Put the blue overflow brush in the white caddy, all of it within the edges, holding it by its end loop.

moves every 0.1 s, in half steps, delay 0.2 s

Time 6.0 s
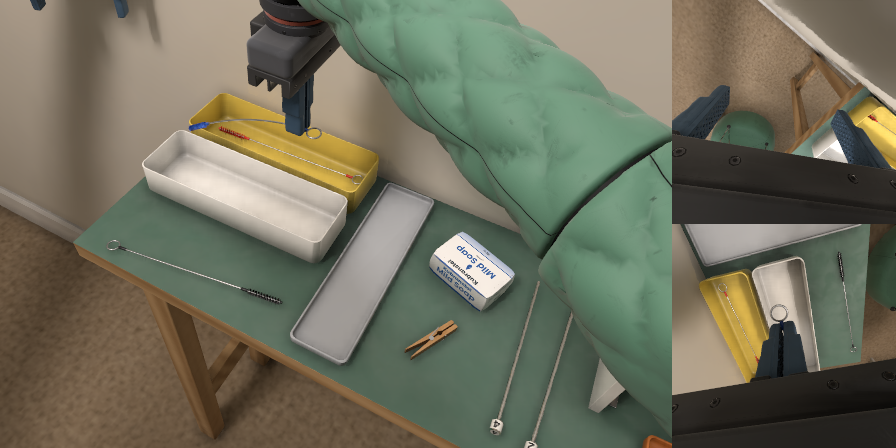C550 R494601371500600500454500411003e549553257 L414606436500600500600500492110e312601379

R498496498
hold
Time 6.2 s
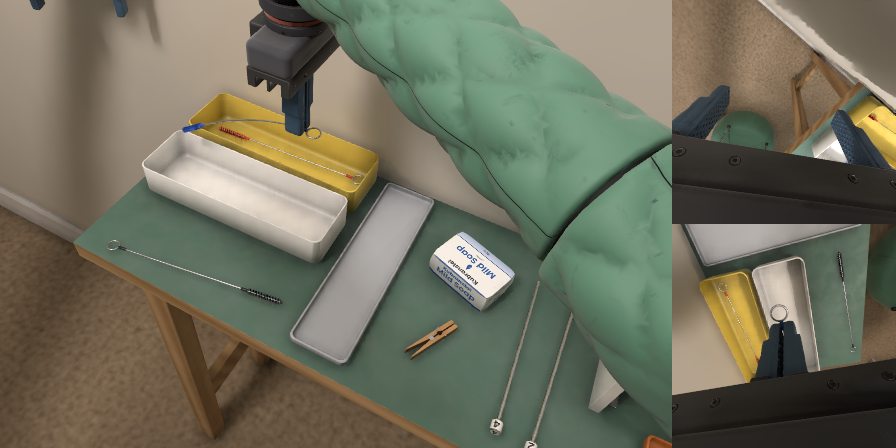C550 R494601371500600500454500411003e549553257 L413606436500600500600500492110e312601379

R498492496
hold
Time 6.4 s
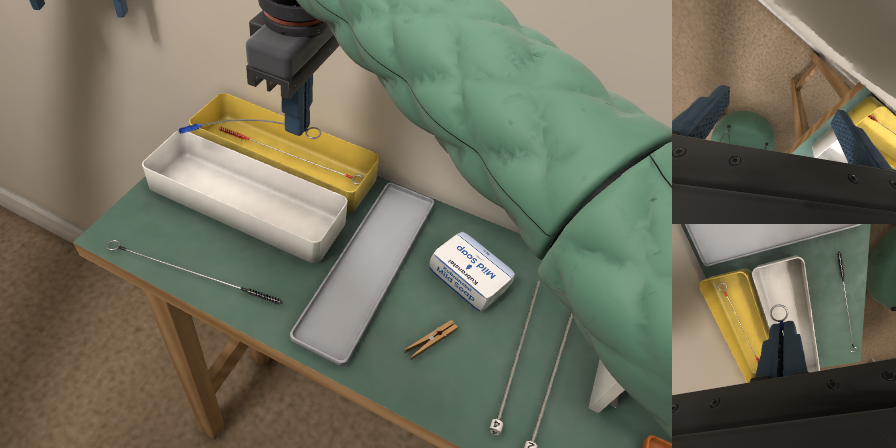C550 R494601371500600500454500411003e549553257 L413606437500600500600500492110e312601379

R496494497
hold
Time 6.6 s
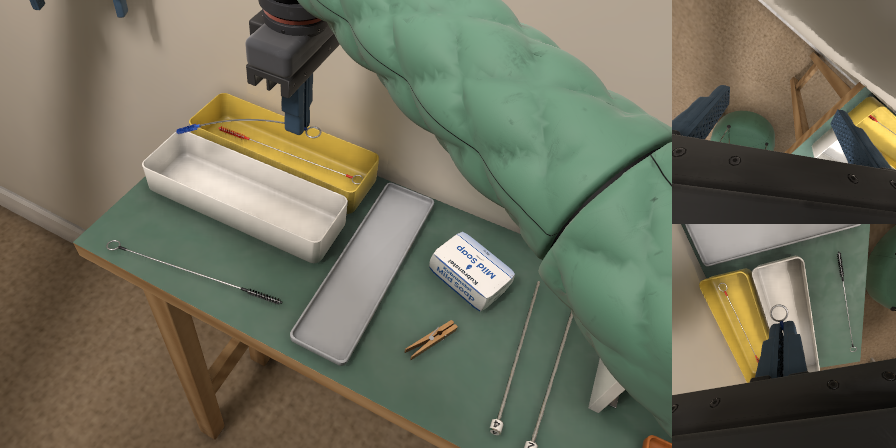C550 R494601371500600500454500411003e549553257 L413606437500600500600500492110e312601379

hold
hold
